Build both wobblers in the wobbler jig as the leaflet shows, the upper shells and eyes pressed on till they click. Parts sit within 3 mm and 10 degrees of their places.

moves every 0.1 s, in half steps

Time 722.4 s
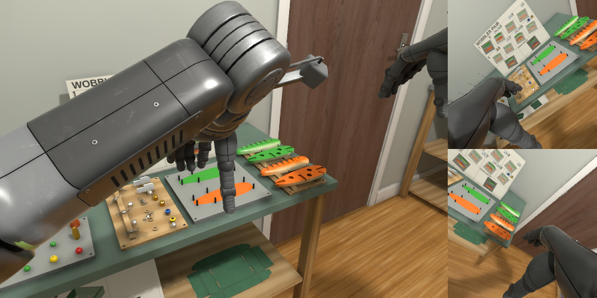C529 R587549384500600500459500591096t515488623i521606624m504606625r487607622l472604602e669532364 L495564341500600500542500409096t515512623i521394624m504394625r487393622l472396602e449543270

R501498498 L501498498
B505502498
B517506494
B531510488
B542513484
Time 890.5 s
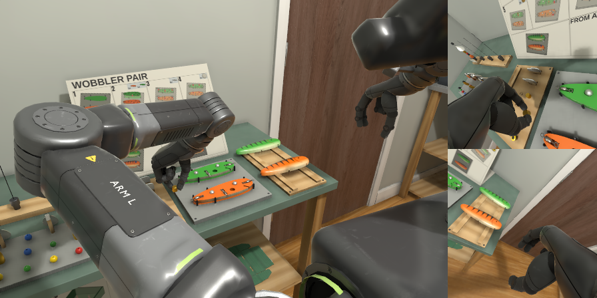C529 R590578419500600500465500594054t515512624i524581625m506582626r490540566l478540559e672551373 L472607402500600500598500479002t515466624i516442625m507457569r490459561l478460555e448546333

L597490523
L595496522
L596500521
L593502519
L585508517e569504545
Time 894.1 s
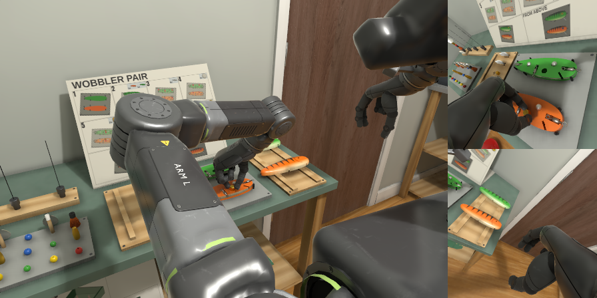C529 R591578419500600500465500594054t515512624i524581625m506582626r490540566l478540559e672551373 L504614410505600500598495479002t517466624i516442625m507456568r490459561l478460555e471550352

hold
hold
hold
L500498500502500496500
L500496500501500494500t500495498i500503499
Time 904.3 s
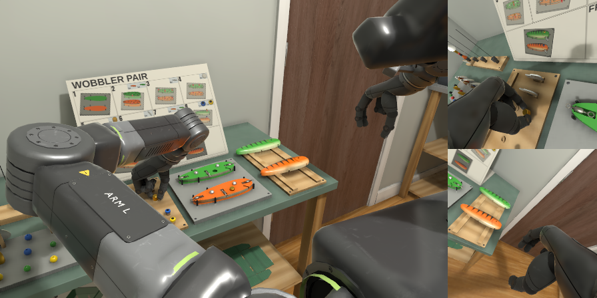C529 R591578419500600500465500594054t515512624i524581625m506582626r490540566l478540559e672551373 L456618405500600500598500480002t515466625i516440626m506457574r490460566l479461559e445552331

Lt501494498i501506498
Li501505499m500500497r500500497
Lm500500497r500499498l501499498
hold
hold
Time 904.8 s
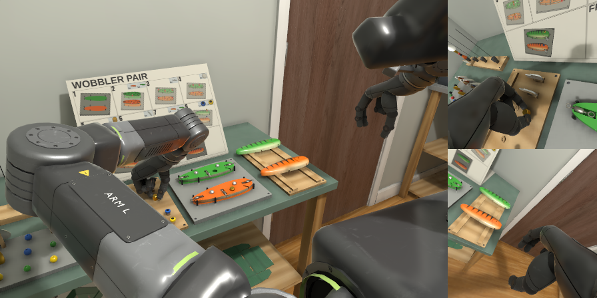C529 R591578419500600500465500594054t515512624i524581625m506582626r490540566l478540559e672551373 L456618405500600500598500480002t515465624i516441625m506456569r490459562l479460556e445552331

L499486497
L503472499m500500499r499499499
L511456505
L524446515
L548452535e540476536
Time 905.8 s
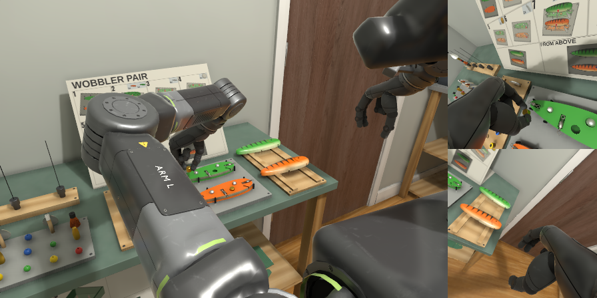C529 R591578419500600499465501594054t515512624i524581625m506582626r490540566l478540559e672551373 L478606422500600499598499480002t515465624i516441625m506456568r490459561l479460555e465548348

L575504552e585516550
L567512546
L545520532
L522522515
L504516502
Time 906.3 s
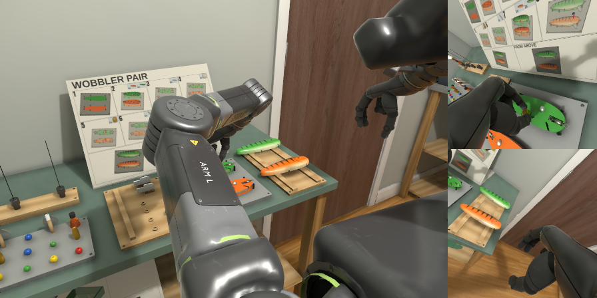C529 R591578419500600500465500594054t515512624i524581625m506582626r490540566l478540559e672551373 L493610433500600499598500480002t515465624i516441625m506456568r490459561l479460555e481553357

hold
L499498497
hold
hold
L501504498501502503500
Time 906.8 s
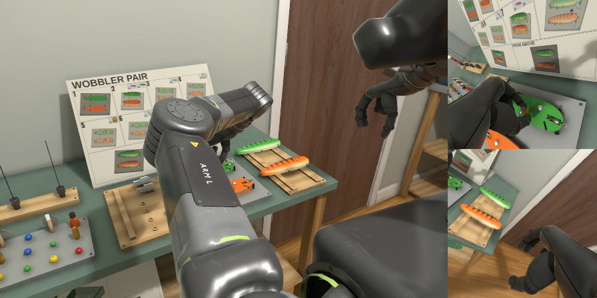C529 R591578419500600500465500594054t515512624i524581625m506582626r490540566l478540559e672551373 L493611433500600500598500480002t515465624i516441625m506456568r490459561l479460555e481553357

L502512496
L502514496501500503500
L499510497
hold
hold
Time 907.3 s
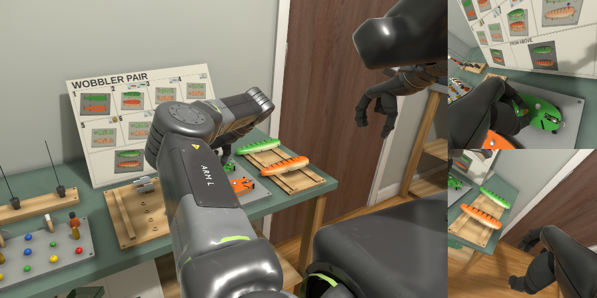C529 R591578419500600500465500594054t515512624i524581625m506582626r490540566l478540559e672551373 L493614433498600500598502479002t515465624i516441625m506456568r490459561l479460555e482555358

hold
L497496497503500495500
L495494496506500492500
L495496496507500490500
L498500495506500492500
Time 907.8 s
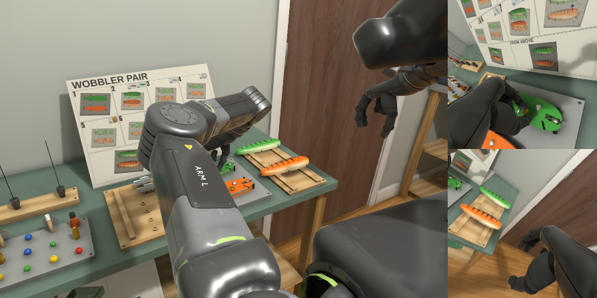C529 R591578419500600500465500594054t515512624i524581625m506582626r490540566l478540559e672551373 L493614433503600504598498480002t515465624i516441625m506456568r490459561l479460555e478555356

hold
hold
hold
Lt500496499i500504499
Lt500499500i500501500
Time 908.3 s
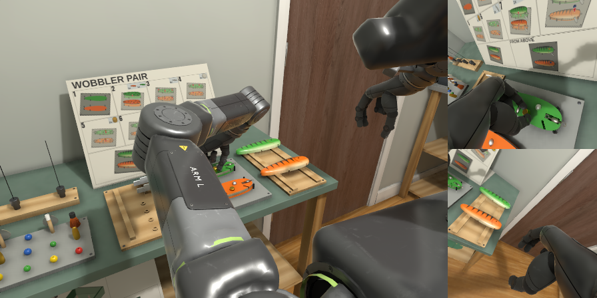C529 R591578419500600500465500594054t515512624i524581625m506582626r490540566l478540559e672551373 L493614433505600505598496479002t515465624i516441625m506456568r490459561l479460555e477555356

Lt500501500i500499500
Lt500501500i500498500
Lt500502500i500497500
Lt500502500
Li499496500
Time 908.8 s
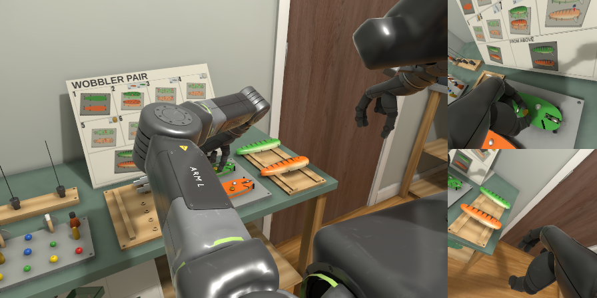C529 R591578419500600500465500594054t515512624i524581625m506582626r490540566l478540559e672551373 L493614433505600505598496479005t515467624i516440625m506456568r490459561l479460555e477555356

hold
hold
Li499497501
Li500497501
hold
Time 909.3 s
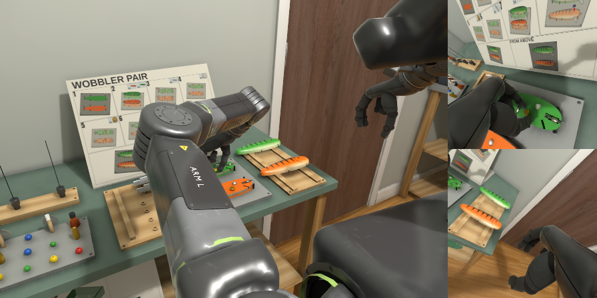C529 R591578419500600500465500594054t515512624i524581625m506582626r490540566l478540559e672551373 L493614433505600505598496479007t515468624i516438625m506456568r490459561l479460555e477555356

Li500497501
hold
hold
hold
Li499496500
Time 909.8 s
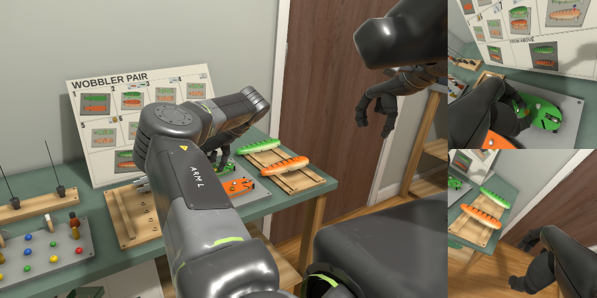C529 R591578419500600500465500594054t515512624i524581625m506582626r490540566l478540559e672551373 L493614433505600505598496479007t515468624i516437626m506456568r490459561l479460555e477555356

hold
hold
hold
hold
hold
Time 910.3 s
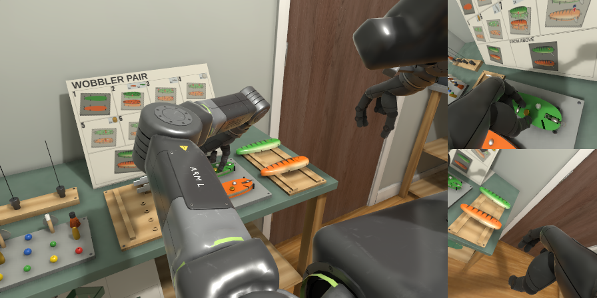C529 R591578419500600500465500594054t515512624i524581625m506582626r490540566l478540559e672551373 L493614433505600505598496479008t515468624i515436625m506456568r490459561l479460555e477555356

Li500499501
hold
hold
L500486500497500501500
L500470500496500505500
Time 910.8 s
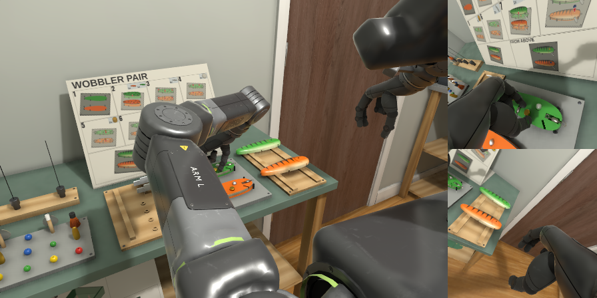C529 R591578419500600500465500594054t515512624i524581625m506582626r490540566l478540559e672551373 L493613433504600504598496480008t515468624i516435626m506457568r490459561l479460555e478555356

L501460498495500506500i500501500m500500502r500500501l500500501
L502460496493500506500t501501500i500502499m500501503r500500502l500501502
L501472498t500501500m500500505l500501503
L498488499499500502500m500500503r500500502
Lm500500502r500500502l500500502
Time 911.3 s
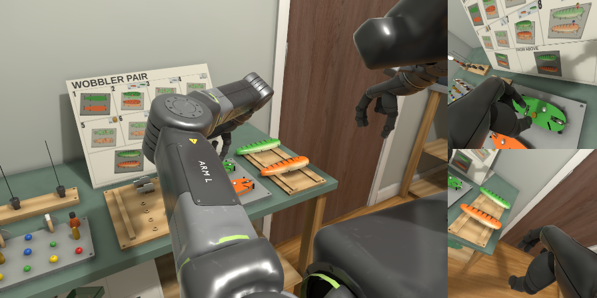C529 R591578419500600500465500594054t515512624i524581625m506582626r490540566l478540559e672551373 L493606433501600500598499480008t515469624i516437625m506457572r490459563l478461558e481552357

Lm500499502
hold
Lt500502500i499498501
Lt500510502i500487503m499499512r500501501
Lt500525502i502474502m498487534
Lt500536500i506466499m499458548
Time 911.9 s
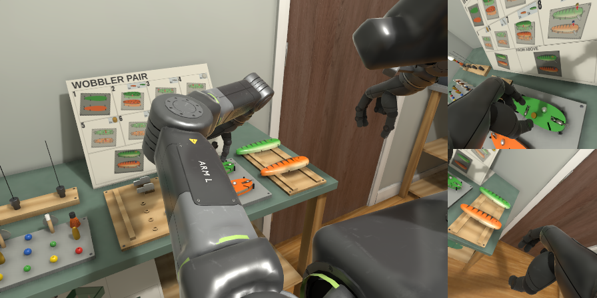C529 R591578419500600500465500594054t515512624i524581625m506582626r490540566l478540559e672551373 L493606433500600500598500480017t515475625i515429628m506457580r490459565l478461559e481552357

Lt500533497i506472497m499443539
Li506482496m502456519
Lm502473502
Li502497499m501489499
hold
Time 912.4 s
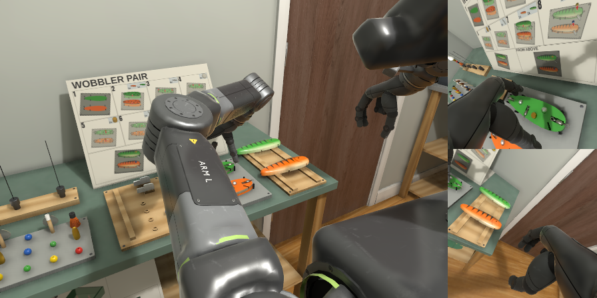C529 R591578419500600500465500594054t515512624i524581625m506582626r490540566l478540559e672551373 L493606433500600500598500480096t515511623i523398625m506398626r490460566l478461559e481552357

L494492495500502500500t500495501i501504500m500506499
L483482490498506499500t500489501i500510500m500511499e486484491
L460478481496518500500t500487501i500510500m500511500
L432484471492536503500t500487500m500512500
L410492461491548505500t500488500i500507499m500513500
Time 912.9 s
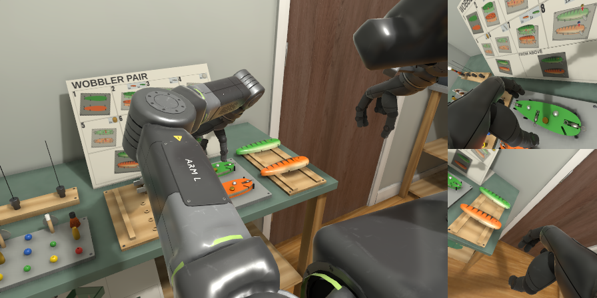C529 R591578419500600500465500594054t515512624i524581625m506582626r490540566l478540559e672551373 L488604431500600498596500471079t515500624i523407626m506406625r490460566l478461559e472548352

L399496455489554506500t500488500i500511500m500512500e400484431
L398498453488556508500t500487500i500512500m500512500
L402500454490556508500t500489500i500512500m500512500
L406508456491556509500t500490500i500512500m500512500
L413520460491552509500t500491500i500512500m500512500e434512428
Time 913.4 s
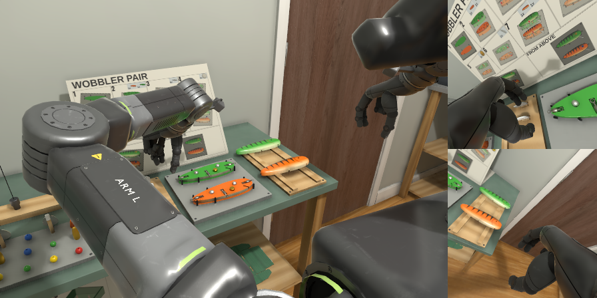C529 R591578419500600500465500594054t515512624i524581625m506582626r490540566l478540559e672551373 L460604418489599490566500425041t515481624i523424625m506427625r490460566l478461559e448547332

L433530469494542508500t500491500i500512500m500512500
L466534482497528505500t500490500i500511500m500505500
L492530494499516502500t500497500i500506500m500504500
L501514498t500496500i500504500
Lt500498499i500502499
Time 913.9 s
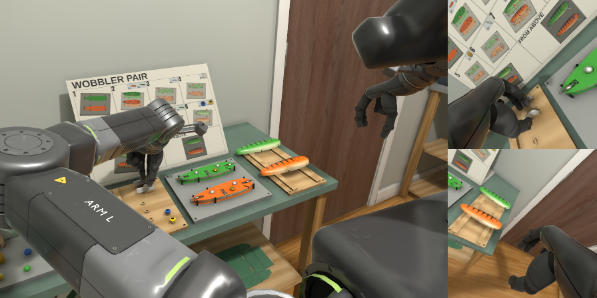C529 R591578419500600499465501594054t515512624i524581625m506582626r490540566l478540559e672551373 L450611414482598490547500412019t515471625i523438626m506438625r490460566l478461559e440551324

Lt501496499i500503499m500502499r500500498l501500499
Lt500499500i500501500m501500500r500500501l501500501
L498500499t500497499i500501500m500502499r500500499l501500499
L497508501500502500500m500501500r500500498l500500498
L499516502499504502500t500500501i500499500m500500501r500500501l500500501
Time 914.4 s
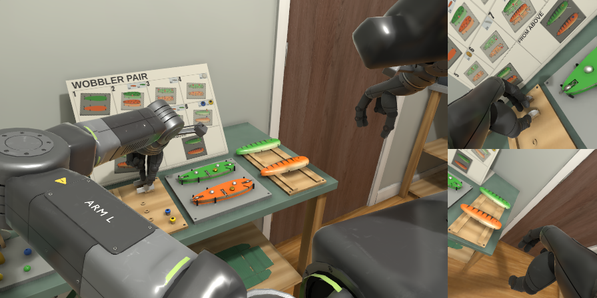C529 R591578419500600500465500594054t515512624i524581625m506582626r490540566l478540559e672551373 L450612415482598491546500411012t515466623i523440625m506440625r490460564l479460558e440551324

L500518500499504502500t500498500i500501500m500501500r500500499l500501500
L501516498500502500500r500500499l500500499
L499508497t500501500i500499500m500499500r500500501l500500501
hold
Lt500502501
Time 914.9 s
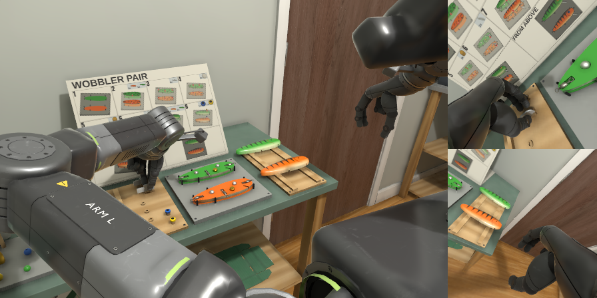C529 R591578419500600500465500594054t515512624i524581625m506582626r490540566l478540559e672551373 L450615415482598490545500411014t515467624i523439625m506439625r490460566l478461560e440553325

hold
hold
Lt500495500i500504500m500505500
Lt500494500
Lt500494500i500504500m500505500
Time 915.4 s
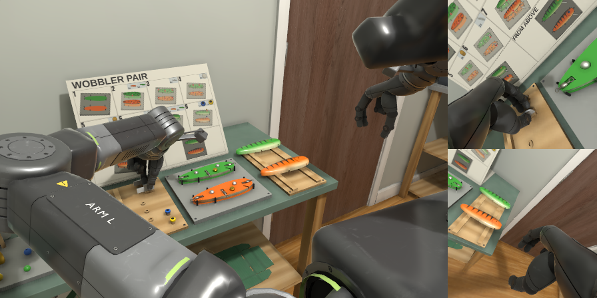C529 R591578419500600500465500594054t515512624i524581625m506582626r490540566l478540559e672551373 L450615415482598490545500411008t515464625i523442625m506442625r490460566l478461560e440553325

Lt500495500i500504500m500505500
Lt500495500i500504500m500505500
Li500504500m500505500
Lt500500499i500505500m500501499
Lt500493497i500501499m500503498r500500499l501500499
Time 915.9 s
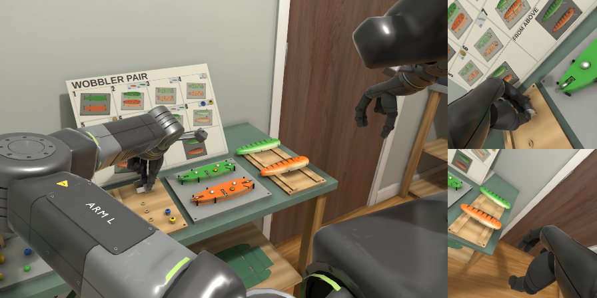C529 R591578419500600500465500594054t515512624i524581625m506582626r490540566l478540559e672551373 L450615415482598491545500411000t515462625i524446626m507446626r490460566l478461560e440553325

Lt501491497i499501499r500500497l501500497
hold
Lr500500497
L501496498i500502499r500500497l500500498
L501486498m499504498l500500498
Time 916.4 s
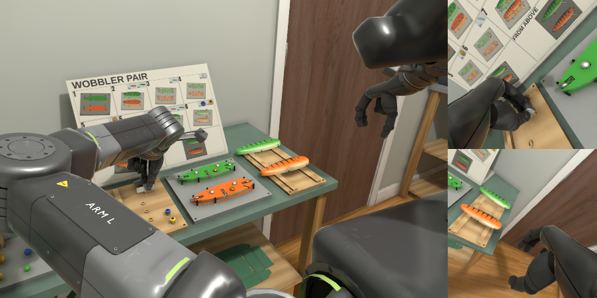C529 R591578419500600500465500594054t515512624i524581625m506582626r490540566l478540559e672551373 L450615415482598490545500411000t515460625i523445625m507446626r490460562l479461556e440553325

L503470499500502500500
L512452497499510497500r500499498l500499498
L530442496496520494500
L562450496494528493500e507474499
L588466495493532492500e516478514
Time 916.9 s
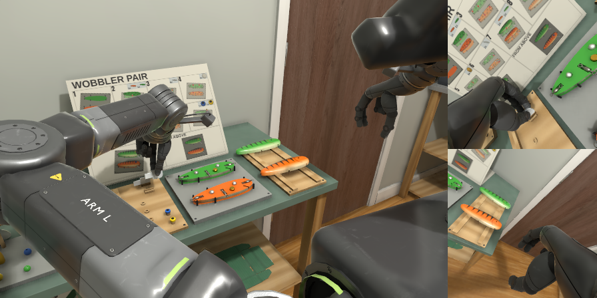C529 R590578419500600500465500594054t515512624i524581625m506582626r490540566l478540559e672551373 L457605414484598491533496406000t515460625i524445625m506446625r490459560l478460554e441548323

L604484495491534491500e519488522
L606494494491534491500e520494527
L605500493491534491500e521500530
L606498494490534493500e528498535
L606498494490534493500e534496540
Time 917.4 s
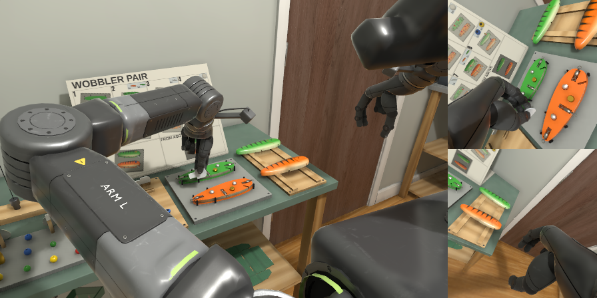C529 R590578419500600500465500594054t515512624i524581625m506582626r490540566l478540559e672551373 L487603413487598486499486401000t516457624i524446625m506448625r490459560l478460554e446546330

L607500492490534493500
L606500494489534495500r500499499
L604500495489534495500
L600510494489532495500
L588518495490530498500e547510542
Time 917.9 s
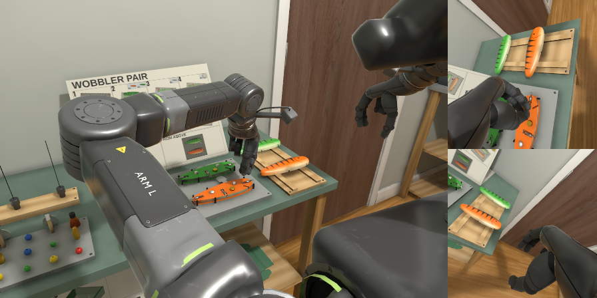C529 R591578419500600500465500594054t515512624i524581625m506582626r490540566l478540559e672551373 L513604412486597481472478407000t516456624i524446625m506448624r490458559l478460554e457547342

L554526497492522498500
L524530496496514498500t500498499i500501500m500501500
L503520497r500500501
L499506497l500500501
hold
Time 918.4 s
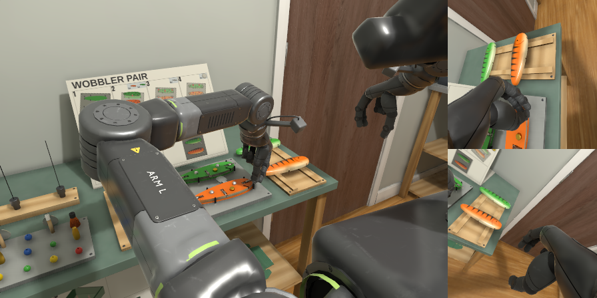C529 R590578419500600500465500594054t515512624i524581625m506582626r490540566l478540559e672551373 L520610412484597479461475411000t516457623i524446625m506448625r490458560l478460554e461550346

L499498497500500500500
hold
Ll501500500
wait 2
L489486499500498500500t500499500i499500500m500500499r500501501l500500501
L475478502502494501500t500504500i500497500m500496500r500501503l500500502
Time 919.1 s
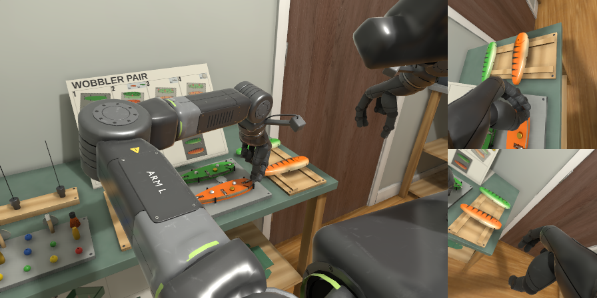C529 R591578419500600500465500594054t515512624i524581625m506582626r490540566l478540559e672551373 L519608412484596479462474411000t516457624i523446625m506448624r490459560l479460555e461550346

L447478504506484501500t499509501i500494501m500492501r500501505l500501504
L424488507508474502500t499510501i500493500m500492501r500501505l500501504
L408494508510470502500i500495500r500501503e460496464
L403496510512468503500t500504500r500500502e463496465
L400498511512466503500e466494464
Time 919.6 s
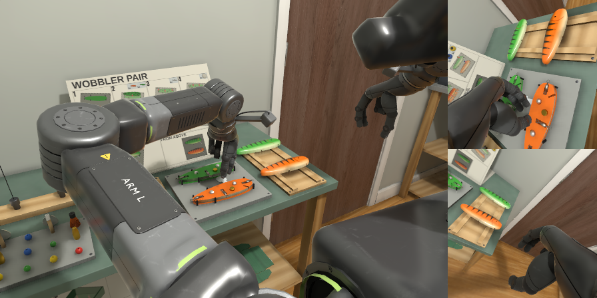C529 R590578419500600500465500594054t515512624i524581625m506582626r490540566l478540559e672551373 L498606415487598484485482403014t515467624i524439625m506439625r490460566l478461559e452548338

L402498512509466504500
L403498510508466506500
L403500510510466507500
L401500509510466507500
L400498511510466507500e486500483
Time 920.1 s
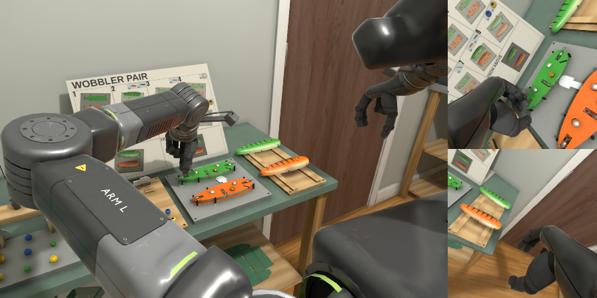C529 R591578419500600500465500594054t515512624i524581625m506582626r490540566l478540559e672551373 L472607418487598488517490402014t515468624i524439625m506439625r490460566l478461559e446549331

L402498512509468509500e491498487
L405500511509468509500e493504492
L412506510507468510500e496510498
L419508509507472510500e500508504
L444516507504480506500
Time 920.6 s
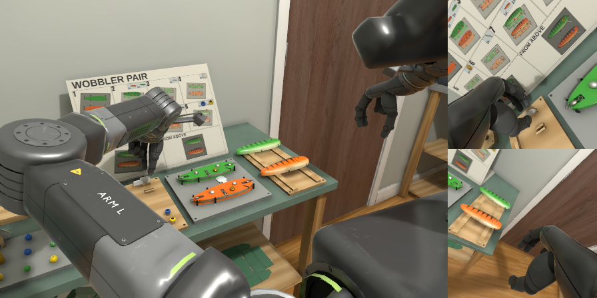C529 R591578419500600500465500594054t515512624i524581625m506582626r490540566l478540559e672551373 L448609422482598490543498410014t515468624i524439625m506439625r490460566l478461559e444550329

L471520502503488503500
L489512499
L496504498502498501500
L501498498
hold
hold
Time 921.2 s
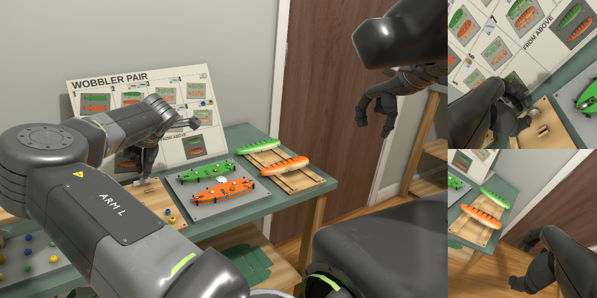C529 R591578419500600500465500594054t515512624i524581625m506582626r490540566l478540559e672551373 L446611422482598490547500412014t515468624i524439625m506439625r490460566l478461559e444552329

hold
L500508500
L498516504500498500500
L499520502
L500514500
L499508497
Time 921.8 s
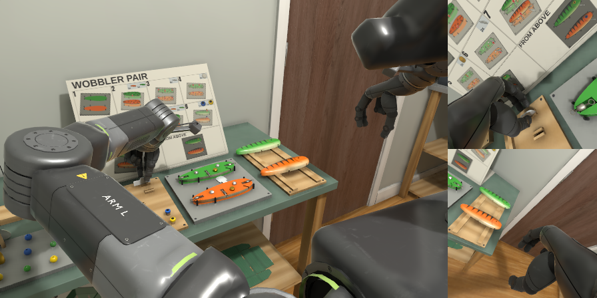C529 R591578419500600500465500594054t515512624i524581625m506582626r490540566l478540559e672551373 L446615423482598490548499412014t515468624i524439625m506439625r490460566l478461559e444553331

hold
hold
hold
Lt500495500i500505500m500505500
hold
Lt500495500i500505500m500505500
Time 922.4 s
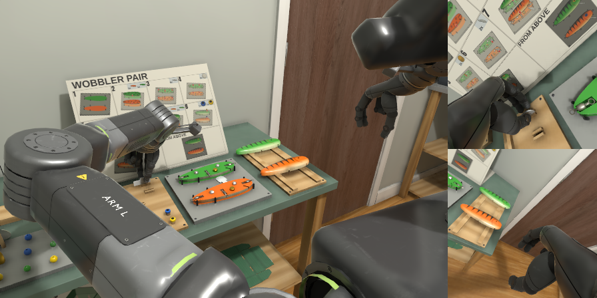C529 R591578419500600500465500594054t515512624i524581625m506582626r490540566l478540559e672551373 L446615423482598490548500412008t515465624i524442625m506442626r490460566l478461559e444554331

Lt500496500i500505500m500505500
Lt500496500i500505500m500505500
Lt500496500i500505500m500505500
Lt500497499i500501499m500501499r500500499
Lt501494498i499501499m500502498r500500497l501500498
